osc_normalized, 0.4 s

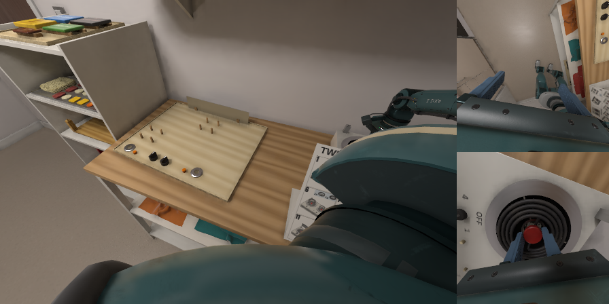R 184 -751 92, 0 0 -100, 89 -45 0, 36. L 328 295 493, 0 0 -100, 0 -100 0, 110. Base. Head -34 46. Camera 96 -46 565, 58 -39 -72, -56 -83 0

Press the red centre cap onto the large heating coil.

[-0.001, 0.000, -0.007, 0.000, 0.000, 0.000, 0.49, 0.000, 0.000, 0.000, 0.000, 0.000, 0.000, -1.00, 0.000, 0.000, 0.000, 0.000, 0.000]
